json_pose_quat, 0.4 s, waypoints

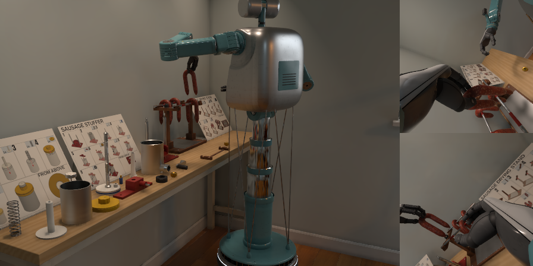R 328 -55 1159, 7 100 1, 99 -7 -13, 38, tips 15 20 124, 21 74 125, 4 73 125. L 401 167 1269, 31 -1 -95, -28 96 -10, 20, tips 16 -29 124, 21 -64 125, 4 -63 126. Base. Camera -1378 1735 1376, 72 -67 -20, -68 -73 0
{"right": {"position": [0.328, -0.055, 1.159], "rotation": [0.517, -0.546, -0.445, -0.487], "gripper": 0.038, "thumb": [0.015, 0.020, 0.124], "index": [0.021, 0.074, 0.125], "middle": [0.004, 0.073, 0.125]}, "left": {"position": [0.401, 0.167, 1.269], "rotation": [0.157, -0.146, 0.976, -0.026], "gripper": 0.020, "thumb": [0.016, -0.029, 0.124], "index": [0.021, -0.064, 0.125], "middle": [0.004, -0.063, 0.126]}, "base": [0.000, 0.000, 0.000]}

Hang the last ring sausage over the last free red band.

{"right": {"position": [0.327, -0.068, 1.158], "rotation": [0.517, -0.546, -0.444, -0.487], "thumb": [0.015, 0.021, 0.124]}, "left": {"position": [0.408, 0.205, 1.235], "rotation": [0.171, -0.170, 0.970, 0.027], "gripper": 0.005, "thumb": [0.016, -0.047, 0.119], "index": [0.020, -0.053, 0.121], "middle": [0.005, -0.055, 0.122]}}
